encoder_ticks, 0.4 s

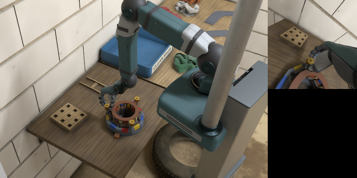R joints -11 69 115 -39 13, 494 107 102, -6 12 -99, 100 2 -6, 29, tips 15 25 125, 24 69 125, 6 69 125. Torso joints 920. Base. Camera -300 812 1214, 48 -55 -68, -72 -70 5
1922,2835,3361,1605,2190,29,15,25,125,24,69,125,6,69,125,920,0,0,2048

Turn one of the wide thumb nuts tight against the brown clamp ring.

1890,2831,3361,1599,1823,29,15,25,125,24,68,125,6,69,125,920,0,0,2048
